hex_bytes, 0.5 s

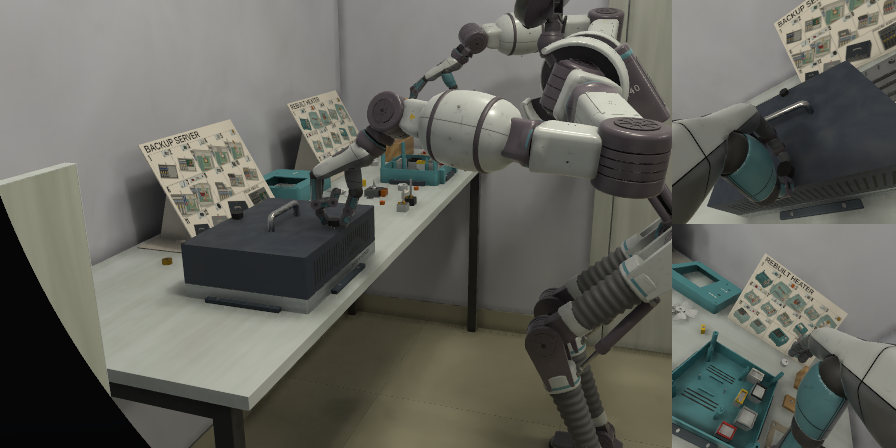R 338 311 2396, 0 100 0, -92 0 39, 119, tips 21 -28 143, 30 144 145, 6 145 145. L -17 407 1393, -5 100 1, 99 5 -14, 9, tips 18 -39 153, 27 -80 155, 9 -55 88. Base. Camera 1325, -1 29 96, 100 4 0

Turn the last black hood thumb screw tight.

800800800800800800000800800800800800800800800800800800800800800800FFF7907ED81486281580A800800800800800800
